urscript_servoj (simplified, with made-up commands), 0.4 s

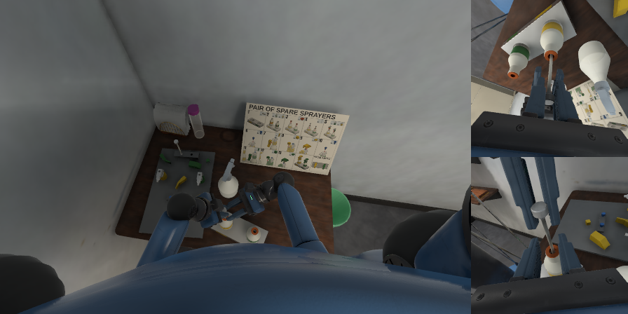R joints -4 -9 86 62 -95 74, 303 -2 179, -26 86 -44, 96 29 -1, 30. L joints -28 -23 124 18 -81 -47, 298 18 223, 14 -43 -89, 97 26 3, 18. Torso joints 843. Base. Camera 94 -6 990, 47 -5 -88, -10 -100 0
right: servoj([-0.0772, -0.1529, 1.5001, 1.0774, -1.6651, 1.2836])
right: rq_move(173)
left: servoj([-0.4968, -0.3984, 2.1571, 0.3227, -1.4115, -0.8144])
left: rq_move(207)
set_torso([0.843])
set_base([0.000, 0.000, 0.0000])

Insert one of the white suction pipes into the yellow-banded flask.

right: servoj([-0.1174, -0.1526, 1.4773, 1.0896, -1.6168, 1.2826])
left: rq_move(224)
set_base([0.000, 0.000, -0.0002])
